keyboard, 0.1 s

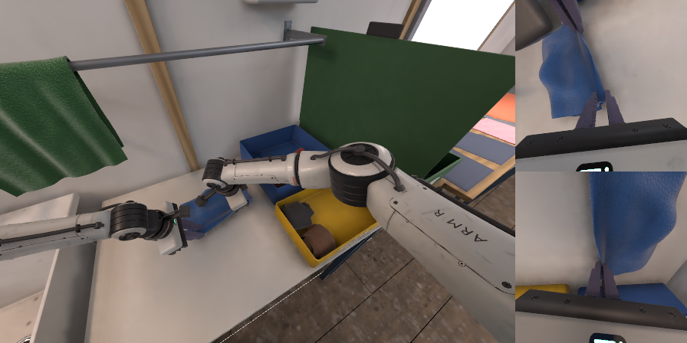R -52 544 379, 19 93 32, -45 -21 87, 5. L -200 556 266, 24 91 34, 45 21 -87, 20. Base. Head 0 45. Camera 1358, 0 71 71, 100 0 0

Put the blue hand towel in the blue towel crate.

R> x5 L> w1 x5
